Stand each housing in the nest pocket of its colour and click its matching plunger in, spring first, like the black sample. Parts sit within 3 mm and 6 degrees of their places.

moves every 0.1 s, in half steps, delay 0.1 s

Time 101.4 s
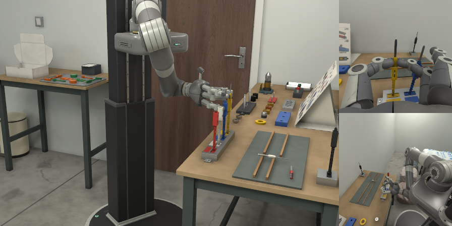C517 R563598630586500449449500414008t500482658i530597676m500513660r470596676e488535591

Rt500495500i500513492m500506500r500514493
Rt500498500i500517490r500517490
Ri500519488r500520487
Ri500516489m500501500r500516488
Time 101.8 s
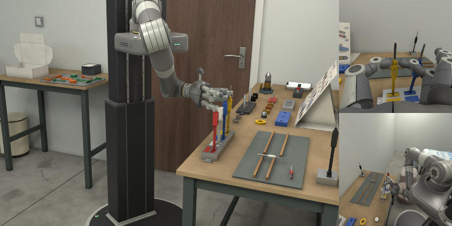C517 R563599630586501449449500414017t500479657i530612667m500519660r470612667e488535591

Ri500511491r500512491
R507500499i500507494r500507494
R512500496500498500500t500504501i500504496m500496500r500504497
R510498497t500505501m500495500
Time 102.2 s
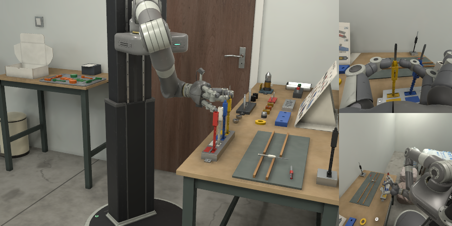C517 R565599630587501450450500413016t500479658i530623658m500519660r470623659e489535591

R503498499m500495500
Rt500504500m500495500
Rt500504500m500495500
Rt500502498i500499501m500496497r500499501
